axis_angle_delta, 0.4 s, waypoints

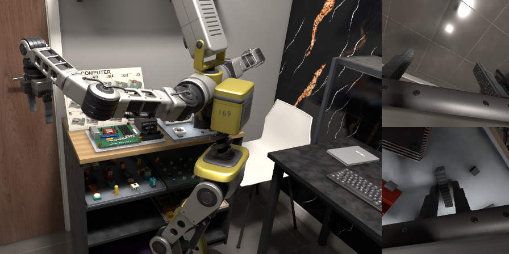R 202 -402 28, 0 0 -100, -31 95 0, 25. L 432 444 332, 0 0 -100, -92 38 0, 110. Base. Camera -401 1227 798, 34 -84 -41, -91 -40 7

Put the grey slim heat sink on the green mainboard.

right position: 0.0 0.0 0.0; rotation: -0.41 -0.84 0.36 0.1; gripper: 0.0
left position: 0.0 0.0 0.0
base: 0.0 0.0 0.0
